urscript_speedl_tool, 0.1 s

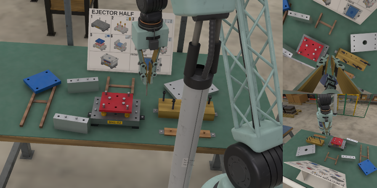R 69 874 1193, 2 100 1, 96 -2 28, 10. Base. Camera 1069, 3 63 78, 100 -5 0

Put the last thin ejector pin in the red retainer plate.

speedl(in_tool([0.000, -0.233, -0.016, 0.07, -0.05, 0.43]), a=5)
rq_move(255)
set_base([0.000, 0.000, 0.00])
